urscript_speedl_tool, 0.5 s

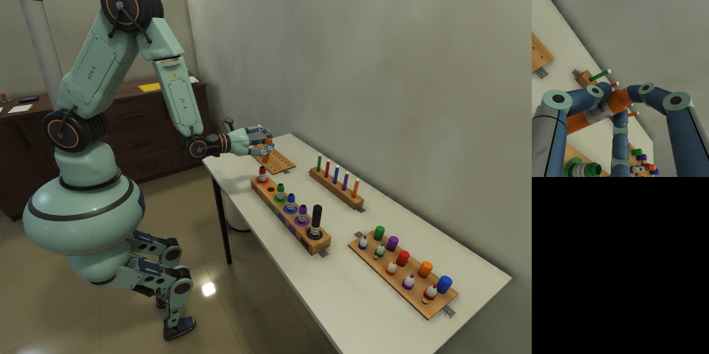R -2 399 779, 85 20 48, 52 -49 -70, 19, tips 0 -19 147, 12 7 145, -17 10 146. Base. Camera 609, -1 58 82, 100 2 0

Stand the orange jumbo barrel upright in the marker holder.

speedl(in_tool([-0.137, 0.021, -0.026, -0.22, 0.36, 0.00]), a=5)
rq_move(247)
set_thumb([0.000, -0.004, 0.002])
set_index([0.005, 0.002, 0.004])
set_middle([-0.004, 0.003, 0.002])
set_base([0.000, 0.000, 0.000])
